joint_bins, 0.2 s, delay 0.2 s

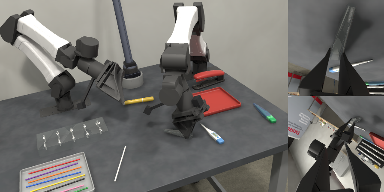R joints 43 -41 164 -14 98 -46, 317 -132 119, 78 55 -31, -57 41 -71, 36. L joints 37 45 65 65 113 78, 451 41 15, 30 27 -92, -67 75 1, 22. Camera 1161 -301 599, -84 25 -49, 34 94 -9

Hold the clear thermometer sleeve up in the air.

139 137 132 112 128 111 122 128 111 136 127 124 117 39
